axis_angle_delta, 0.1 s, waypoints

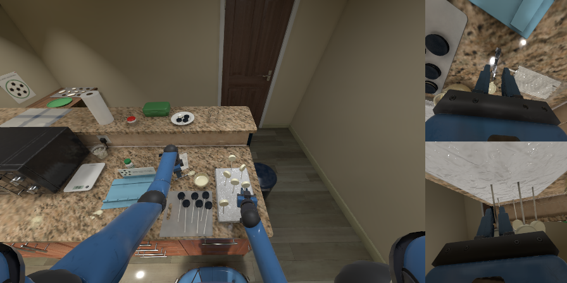R 498 -189 1015, 83 -11 -55, 12 99 -2, 15. L 653 214 970, 1 -2 -100, 92 38 0, 27. Base. Camera 114 -2 1775, 72 -1 -69, -2 -100 0

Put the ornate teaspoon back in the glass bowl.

right position: -1.4 0.2 0.0; rotation: 0.65 -0.75 -0.13 0.8
left position: -0.1 0.0 0.0
base: 0.0 -0.1 0.0
